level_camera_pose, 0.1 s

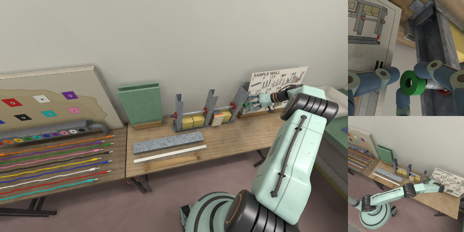R 503 604 611, -56 73 40, -81 -38 -44, 24, tips 0 -17 143, 20 8 145, -21 7 145. Base. Head -12 50. Camera 759, 0 77 64, 100 0 0
R626651403444573540419462456024t500500500i500500500m500500500 B500500500 E500500

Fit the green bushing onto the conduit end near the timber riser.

R625651403444573540419462456009i490498496m511499496
